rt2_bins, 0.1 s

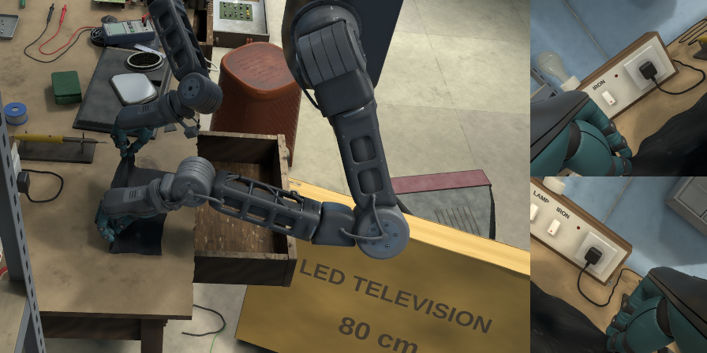R 404 118 815, 25 -1 -97, 97 -3 25, 0, tips 14 39 125, 21 50 125, 4 50 125, -13 47 122. L 412 323 800, 25 -1 -97, -97 3 -25, 0, tips 16 -39 125, 22 -51 126, 4 -48 125, -12 -47 122. Base. Camera 301 1223 1870, -13 -70 -70, -99 6 13

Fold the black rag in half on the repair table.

0 116 127 123 127 117 125 255 128 128 128 128 128 128 128 128 128 128 128 128 117 127 124 127 117 125 255 128 128 128 128 128 128 128 128 128 128 128 128 128 128 128
